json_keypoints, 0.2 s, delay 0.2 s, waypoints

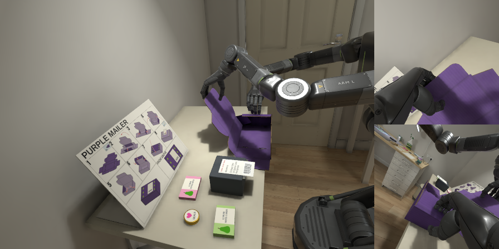R 472 -92 900, 0 35 -94, 3 94 35, 45, tips 15 17 124, 21 77 126, 4 77 126, -12 77 122, -27 79 109. L 662 32 1025, 4 0 -100, -100 8 -4, 40, tips 15 -19 124, 21 -75 125, 4 -74 125, -12 -75 122, -28 -77 109. Base. Camera 409 942 1382, 37 -81 -45, -93 -34 -14
{"right": {"points": [471.9, -133.9, 1012.5, 470.4, -121.9, 888.8, 472.6, -61.2, 911.7], "thumb": [15.0, 17.0, 124.3], "index": [20.9, 76.8, 125.9], "middle": [3.6, 77.0, 125.5], "ring": [-12.3, 77.2, 121.7], "little": [-27.3, 79.3, 109.2]}, "left": {"points": [657.3, 31.5, 1145.0, 632.1, 33.9, 1023.9, 692.0, 29.2, 1026.3], "thumb": [14.9, -19.2, 123.9], "index": [20.8, -74.8, 125.2], "middle": [4.1, -73.9, 124.9], "ring": [-12.3, -75.0, 121.7], "little": [-27.8, -76.9, 109.4]}, "base": [0.0, 0.0, 0.000]}

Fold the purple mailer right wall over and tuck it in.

{"right": {"points": [471.4, -133.8, 1009.9, 470.0, -123.1, 886.0, 472.3, -61.8, 908.5], "thumb": [14.6, 16.9, 124.3], "index": [20.9, 76.8, 124.9], "middle": [4.2, 76.1, 125.4], "ring": [-12.2, 77.4, 121.7], "little": [-27.3, 79.5, 109.2]}, "left": {"points": [597.4, 30.8, 1169.9, 569.6, 33.0, 1049.4, 629.7, 28.2, 1050.5], "thumb": [15.0, -18.9, 123.9], "index": [20.7, -74.8, 125.2], "middle": [4.1, -73.1, 124.8], "ring": [-12.3, -74.9, 121.7], "little": [-27.7, -76.8, 109.4]}, "base": [0.0, 0.4, 0.000]}
